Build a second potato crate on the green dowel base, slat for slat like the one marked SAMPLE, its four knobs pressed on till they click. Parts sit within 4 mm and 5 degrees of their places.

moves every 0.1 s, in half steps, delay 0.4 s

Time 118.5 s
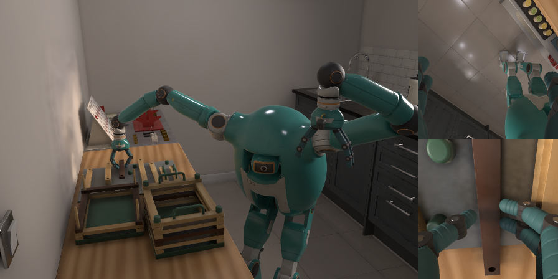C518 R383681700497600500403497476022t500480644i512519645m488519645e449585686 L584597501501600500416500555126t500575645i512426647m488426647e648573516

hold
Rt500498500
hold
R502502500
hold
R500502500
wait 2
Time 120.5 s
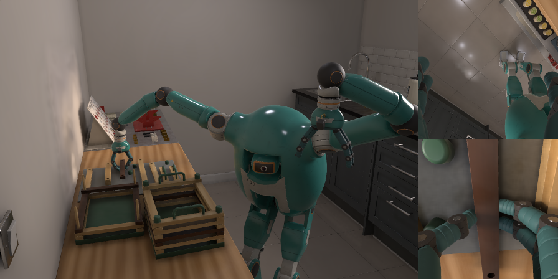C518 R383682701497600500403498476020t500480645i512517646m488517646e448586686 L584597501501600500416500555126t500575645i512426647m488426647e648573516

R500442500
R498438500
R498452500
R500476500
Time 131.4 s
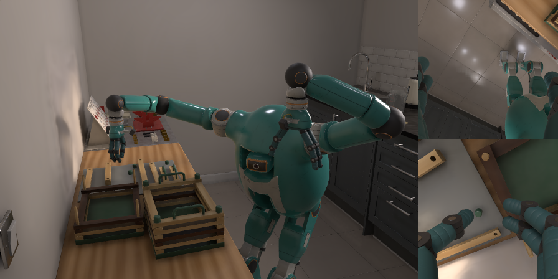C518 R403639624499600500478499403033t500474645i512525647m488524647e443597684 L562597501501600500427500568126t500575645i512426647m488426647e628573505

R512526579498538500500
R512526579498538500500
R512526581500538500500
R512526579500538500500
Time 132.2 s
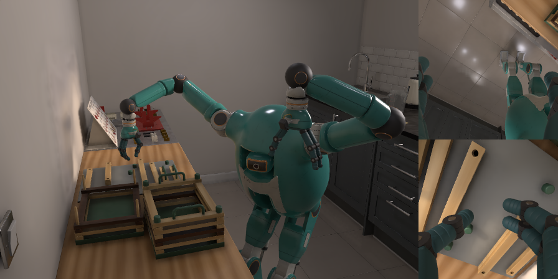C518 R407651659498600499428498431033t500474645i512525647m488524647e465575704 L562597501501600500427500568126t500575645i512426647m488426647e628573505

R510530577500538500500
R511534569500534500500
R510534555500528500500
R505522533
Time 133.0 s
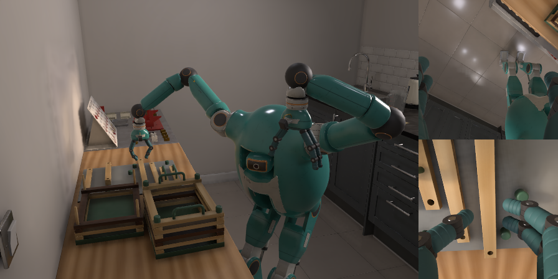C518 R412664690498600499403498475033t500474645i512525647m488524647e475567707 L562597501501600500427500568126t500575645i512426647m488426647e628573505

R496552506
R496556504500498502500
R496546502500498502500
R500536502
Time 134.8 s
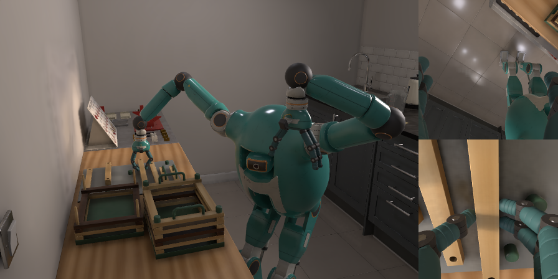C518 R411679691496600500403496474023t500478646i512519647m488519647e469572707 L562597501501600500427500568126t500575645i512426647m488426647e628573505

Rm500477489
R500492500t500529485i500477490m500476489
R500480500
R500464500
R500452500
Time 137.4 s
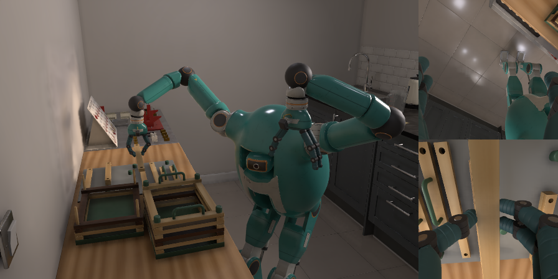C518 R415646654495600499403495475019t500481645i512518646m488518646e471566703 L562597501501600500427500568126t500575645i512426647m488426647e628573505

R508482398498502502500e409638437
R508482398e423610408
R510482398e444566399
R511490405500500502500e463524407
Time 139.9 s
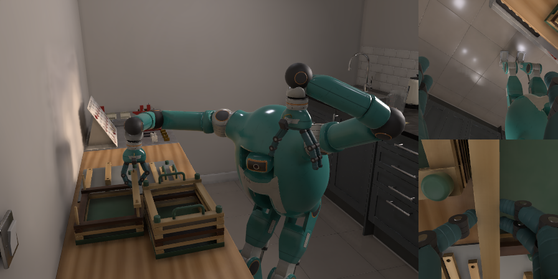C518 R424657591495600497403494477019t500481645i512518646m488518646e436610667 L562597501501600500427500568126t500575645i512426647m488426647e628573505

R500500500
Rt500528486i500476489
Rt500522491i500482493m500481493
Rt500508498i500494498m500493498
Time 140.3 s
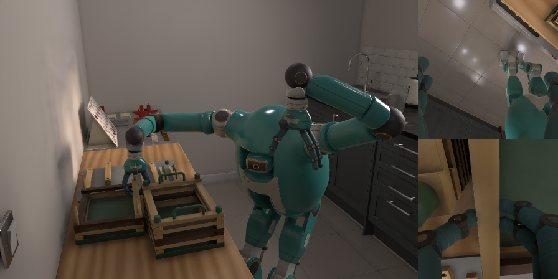C518 R424665591495600497403494477019t500481645i512518646m488518646e437614667 L562597501501600500427500568126t500575645i512426647m488426647e628573505

Rt500499500i500501500m500501500
Rt500498500i500502500m500502500
Rt500497500i500503500m500503500
Rt500497500i500504500m500504500
hold
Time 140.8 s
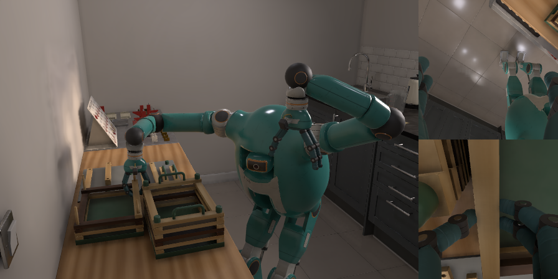C518 R424665591495600497403494477021t500480645i512518646m488518647e437614667 L562597501501600500427500568126t500575645i512426647m488426647e628573505

Ri500503500m500503500
Rt500499500
Rt500499500
R500496500
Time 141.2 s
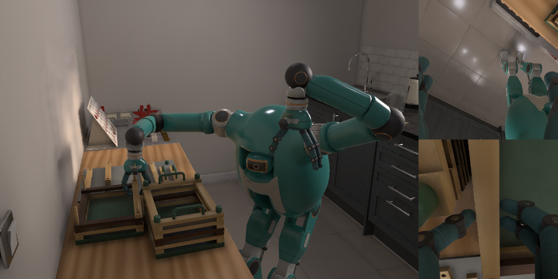C518 R424665591495600497403494477028t500476645i512522647m488522647e437614667 L562597501501600500427500568126t500575645i512426647m488426647e628573505

R500470500
R500438502
R499414508
R498406520
R494418546
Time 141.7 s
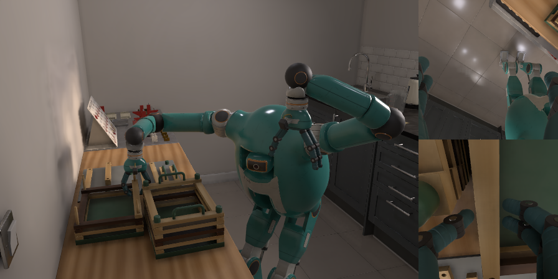C518 R424665591495600497403494477032t500475646i512524647m488524647e437614667 L562597501501600500427500568126t500575645i512426647m488426647e628573505

R492440574502498498500
R491474592
R490504600
R490520604
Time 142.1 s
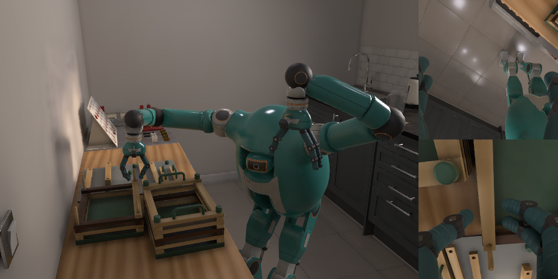C518 R424646594495600497403494477032t500475646i512524647m488524647e437607668 L562597501501600500427500568126t500575645i512426647m488426647e628573505

R490526602502498498500
R490530600
R490530600500500498500
R490530602500500498500e569430542
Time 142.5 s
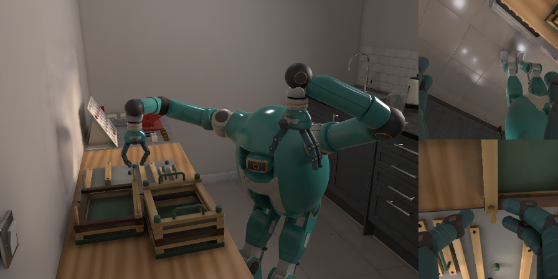C518 R421642612495600497403495477032t500475646i512524647m488524647e443598685 L562597501501600500427500568126t500575645i512426647m488426647e628573505

R490530602
R488530599500500498500
R488530599
R488528599
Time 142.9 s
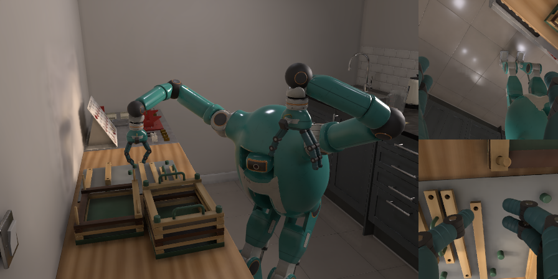C518 R419648634496600498403496476032t500475646i512524647m488524647e458581700 L562597501501600500427500568126t500575645i512426647m488426647e628573505

R490528598
R489530591
R489530583502498498500
R490532571
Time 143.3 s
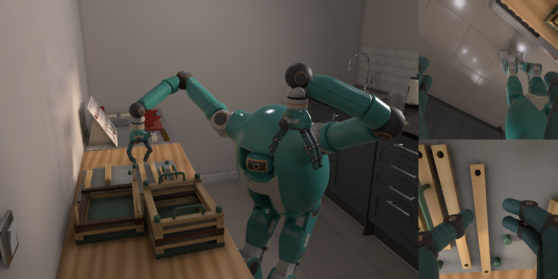C518 R416655659497600498403497475032t500475646i512524647m488524647e470571706 L562597501501600500427500568126t500575645i512426647m488426647e628573505

R494534556
R497522532
hold
hold
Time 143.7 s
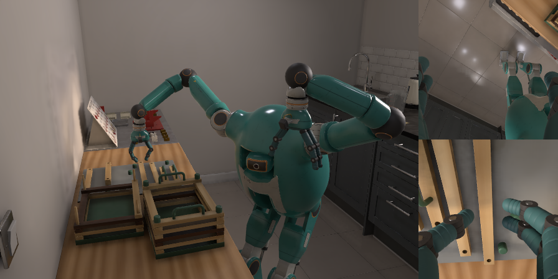C518 R414662678498600499403498474032t500475646i512524647m488524647e475568708 L562597501501600500427500568126t500575645i512426647m488426647e628573505

hold
R500532500500500502500
R500560500
R500564498
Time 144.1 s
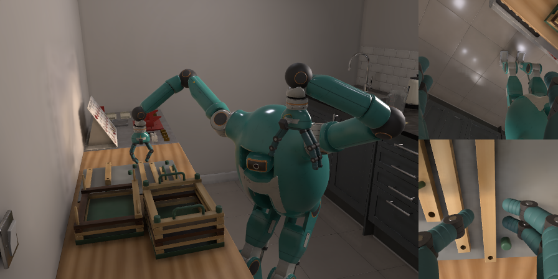C518 R413666684498600499403498474032t500475646i512524647m488524647e475569709 L562597501501600500427500568126t500575645i512426647m488426647e628573505

R498552498500502502500
R500542500
R502532500
R500518500
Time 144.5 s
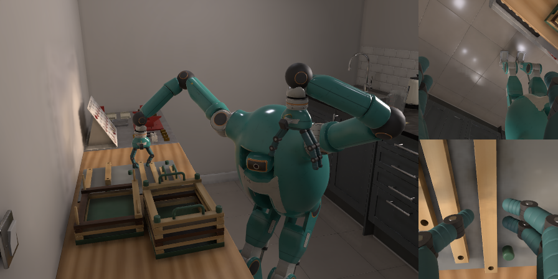C518 R413674684497600499404497474032t500475646i512524647m488524647e472571708 L562597501501600500427500568126t500575645i512426647m488426647e628573505

hold
hold
Rt500504500i500496500m500495500
Rt500505500i500495500m500494500
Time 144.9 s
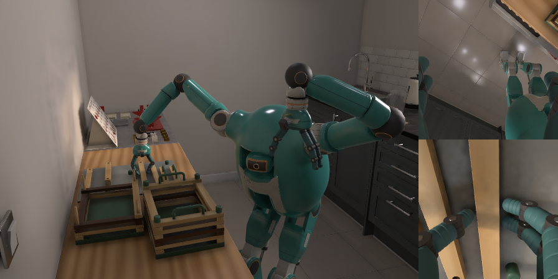C518 R413682684496600499403496475032t500475645i512524647m488524647e468574707 L562597501501600500427500568126t500575645i512426647m488426647e628573505

Ri500495500
Rt500505500i500495500m500494500
Rt500500501i500495500m500499500
Rt500501499i500499499m500498499
Rt500512495i500491497m500490496
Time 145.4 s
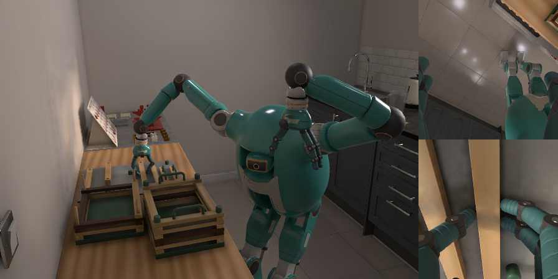C518 R413682684496600500403496475025t500478645i512521647m488520647e467574707 L562597501501600500427500568126t500575645i512426647m488426647e628573505

Rt500524489i500483493m500481492
R500500500t500531484i500477490m500476489
R500488500t500529485m500477490
R500472500t500528486
R500456500m500476490
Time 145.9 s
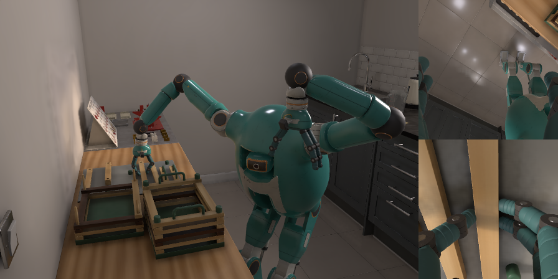C518 R413682684496600500403496475021t500479645i512518646m488518647e467574707 L562597501501600500427500568126t500575645i512426647m488426647e628573505

R498446500
R500440500
R500444500
R500464500
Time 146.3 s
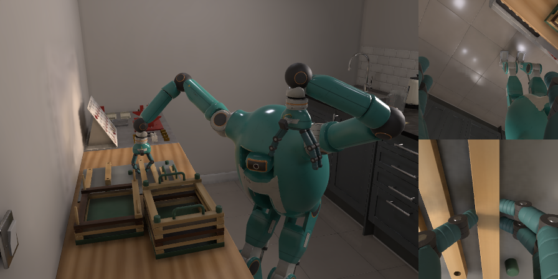C518 R413679684496600500403496475019t500481644i512518646m488518646e469573707 L562597501501600500427500568126t500575645i512426647m488426647e628573505

hold
hold
hold
hold
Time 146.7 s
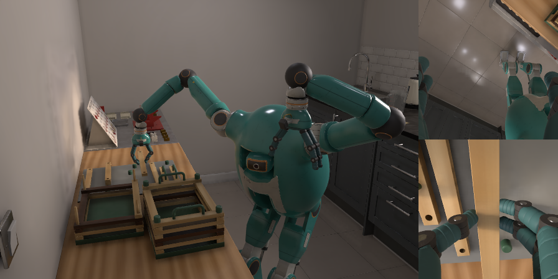C518 R413667684496600499403496475019t500481644i512518646m488518646e474569708 L562597501501600500427500568126t500575645i512426647m488426647e628573505

R492476493
R483450485500498498500
R472434478
R464430471502500498500
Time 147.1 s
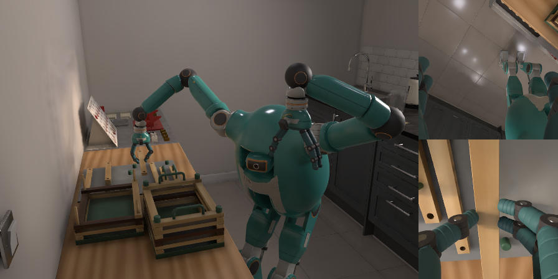C518 R413666684496600499403496475019t500481644i512518646m488518646e475568708 L562597501501600500427500568126t500575645i512426647m488426647e628573505

R458428469502500496500
R458428469
R460430469500500498500
R464434471500500498500
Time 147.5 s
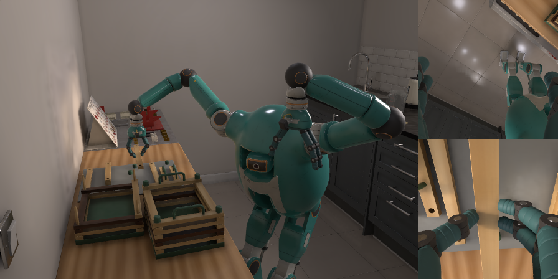C518 R408655680497600499403497474019t500481644i512518646m488518646e475568708 L562597501501600500427500568126t500575645i512426647m488426647e628573505

R477460482
hold
hold
R500500500
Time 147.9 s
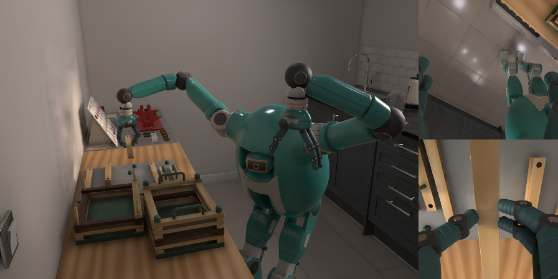C518 R400639673499600500403499475019t500481644i512518646m488518646e469571706 L562597501501600500427500568126t500575645i512426647m488426647e628573505

B500500501
B500500509
B500500525
B500500542
B500500555
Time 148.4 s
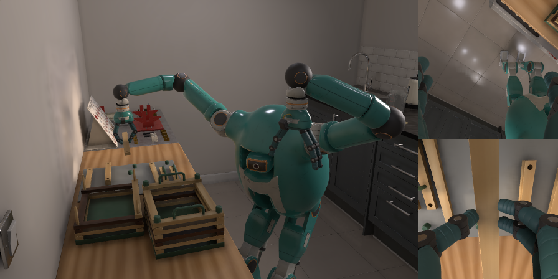C518 R398636672500600500403500475019t500481644i512518646m488518646e466573704 L562597501501600500427500569126t500575645i512426647m488426647e628573505

B499501563
B499501566
B500500563
B500500556
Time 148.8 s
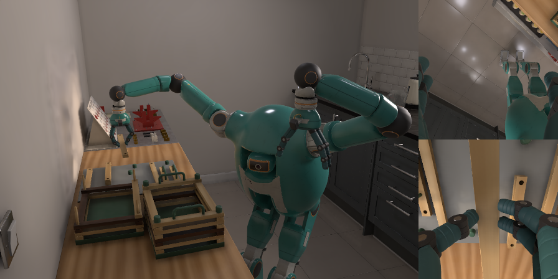C518 R395636660500600500405500468019t500481644i512518646m488518646e461573697 L571597500501600500423500563126t500575645i512426647m488426647e636573509

B500500543
B500500527
B500500511
hold
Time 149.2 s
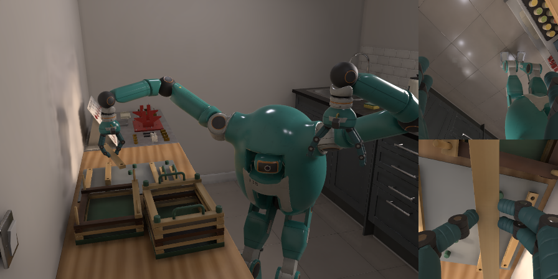C518 R393636625500600500413500450019t500481644i512518646m488518646e450573674 L596597502500600500412500547126t500575645i512426647m488426647e658573524

hold
hold
hold
R498500496
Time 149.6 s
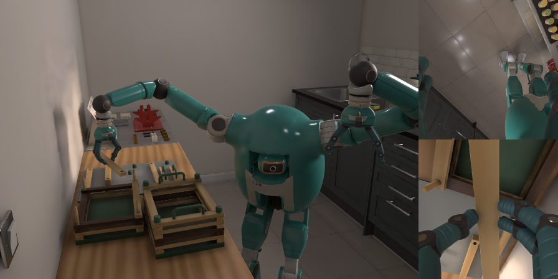C518 R394636608500600500418500443019t500481644i512518646m488518646e446573662 L607597505500600500408500539126t500575645i512426647m488426647e667573532

R488504475500508502500t500527487i500477489
R474510452498514502500
R463514431498520502500
R458514420498522504500
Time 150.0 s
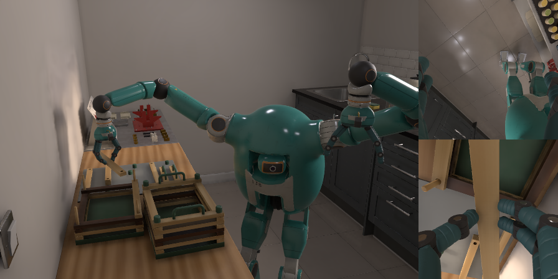C518 R394636609500600500418500443019t500481644i512518646m488518646e446573663 L606597505501600500408500539126t500575645i512426647m488426647e667573532

R456514418498524504500
R456514420498524506500
R460516425498522506500
R463516429498520504500
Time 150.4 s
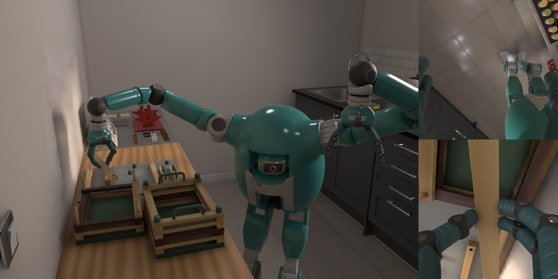C518 R389638599499600499413499451019t500481644i512518646m488517646e440581656 L607597505501600500408500539126t500575645i512426647m488426647e667573532

R469518439500518504500
R476518452500514504500
R486510473500508504500
hold
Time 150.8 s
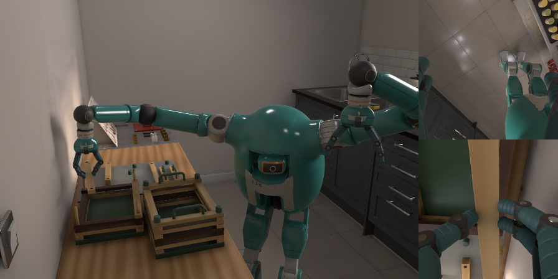C518 R380642582497600498406496467019t500481644i512518646m488517646e431599638 L606597505501600500408500539126t500575645i512426647m488426647e667573532

hold
hold
hold
hold
